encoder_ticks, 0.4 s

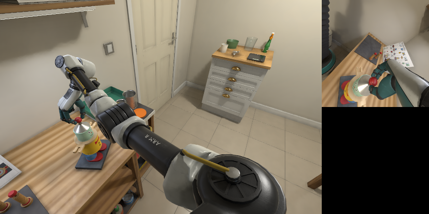R joints 71 6 42 42 -111 -80, 621 -192 1062, 0 0 -100, 0 100 0, 22, tips 15 27 124, 24 64 126, 7 65 125, -9 40 63, -21 39 57. Torso joints 397. Base. Head -51 39. Camera 53 -70 1510, 48 -60 -64, -78 -63 1
2858,2121,2525,2530,786,1136,22,15,27,124,24,64,126,7,65,125,-9,40,63,-21,39,57,397,0,0,2048,1468,2493

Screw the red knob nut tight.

2704,2128,2828,2503,842,1464,7,15,33,123,23,60,125,6,64,125,-10,41,61,-21,40,55,397,0,0,2048,1468,2493
